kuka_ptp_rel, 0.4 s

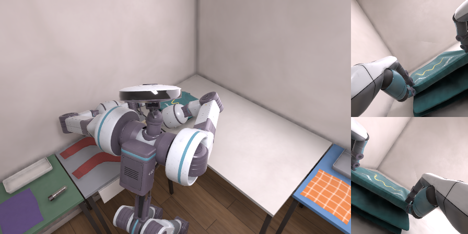R joints 106 -8 -121 98 23 -115 132, 644 202 86, 59 -20 -78, 74 -26 62, 0, tips 20 43 153, 29 64 155, 6 63 155. L joints 30 70 -28 105 1 -5 65, 723 414 87, 58 -21 -79, -74 27 -61, 1, tips 25 -41 154, 32 -62 155, 5 -61 155. Torso joints 480. Base. Camera -521 -480 1292, 64 38 -66, 47 -88 -5

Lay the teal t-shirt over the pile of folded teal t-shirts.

R: PTP_REL {A1 1.81, A2 -2.83, A3 -3.07, A4 0.02, A5 4.33, A6 0.02, A7 4.64}
L: PTP_REL {A1 -5.69, A2 -0.66, A3 5.21, A4 0.61, A5 -1.22, A6 1.16, A7 0.09}
L: GRIP(0.0)
SET_torso({t1 1.0})
